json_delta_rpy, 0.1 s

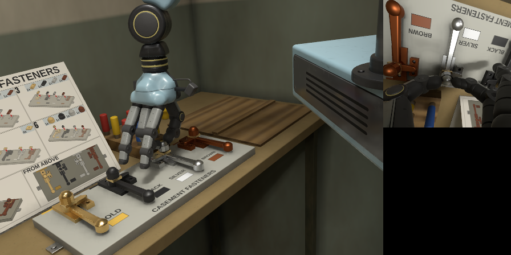R 436 464 61, -6 5 -100, -81 58 7, 19, tips 0 -23 158, 30 103 172, 0 19 161, -30 102 172. Base. Camera -372 403 401, 94 -1 -35, -6 -99 -11

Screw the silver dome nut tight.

{"arm": {"rotation": {"roll": 0.1, "pitch": 0.1, "yaw": -11.8}, "grip": 0.02, "thumb": {"thumb_x": 0.0, "thumb_y": -3.0, "thumb_z": 1.5}, "index": {"index_x": 0.0, "index_y": 2.0, "index_z": -1.2}, "middle": {"middle_x": 0.0, "middle_y": 5.0, "middle_z": 2.6}, "ring": {"ring_x": 0.0, "ring_y": 2.5, "ring_z": -1.2}}}
